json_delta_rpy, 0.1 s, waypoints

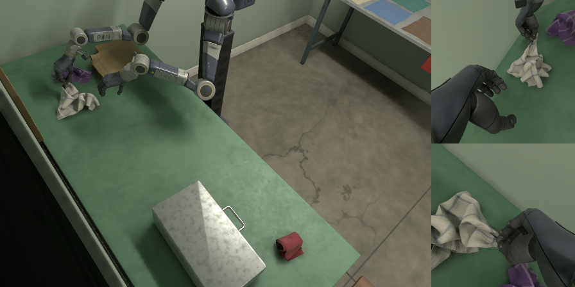R 678 -213 887, 5 1 -100, 100 4 5, 0, tips 15 49 120, 20 56 125, 3 56 124, -13 53 122, -28 54 110. L 562 45 961, 17 -12 -98, -81 55 -21, 50, tips 15 -14 124, 21 -79 125, 4 -79 125, -13 -80 121, -28 -82 109. Base. Camera 937 1108 2041, -43 -40 -80, -77 63 10

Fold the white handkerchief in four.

{"right": {"position": {"x": -2.0, "y": -1.5, "z": 10.3}, "rotation": {"roll": 0.2, "pitch": -0.9, "yaw": 0.5}, "thumb": {"thumb_x": 3.3, "thumb_y": 16.0, "thumb_z": -8.0}, "index": {"index_x": -0.6, "index_y": -13.3, "index_z": -5.6}, "middle": {"middle_x": 0.8, "middle_y": -6.3, "middle_z": -2.8}, "ring": {"ring_x": 0.0, "ring_y": -0.1, "ring_z": 0.0}, "little": {"little_x": 0.1, "little_y": 0.0, "little_z": 0.0}}, "left": {"position": {"x": -0.1, "y": -0.7, "z": 0.2}, "thumb": {"thumb_x": 0.1, "thumb_y": 0.2, "thumb_z": 0.0}, "index": {"index_x": 0.0, "index_y": -0.3, "index_z": 0.0}, "middle": {"middle_x": 0.1, "middle_y": 1.2, "middle_z": 0.0}, "ring": {"ring_x": 0.0, "ring_y": 0.6, "ring_z": 0.0}, "little": {"little_x": 0.1, "little_y": 0.6, "little_z": 0.0}}, "base": {"forward": -0.3, "left": 0.8, "turn_left": 0.0}}
